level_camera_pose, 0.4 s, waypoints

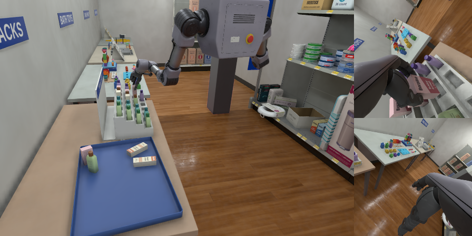R 304 274 1671, 0 100 0, -43 0 90, 96, tips 15 -12 123, 26 105 124, 5 106 125, -16 106 122, -40 102 103. L -303 536 1596, -33 94 -8, 23 -1 -97, 48, tips 15 -12 124, 23 -75 125, 5 -74 125, -12 -43 56, -28 -40 50. Base. Camera 742, 1 44 90, 100 -3 0
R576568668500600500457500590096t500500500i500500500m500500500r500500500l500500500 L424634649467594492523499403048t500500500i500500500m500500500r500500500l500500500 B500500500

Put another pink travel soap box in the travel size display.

R576569668500600500457500590096 L424639650466594492523500403033t502487499i499506499m500506499r500501500l500501501
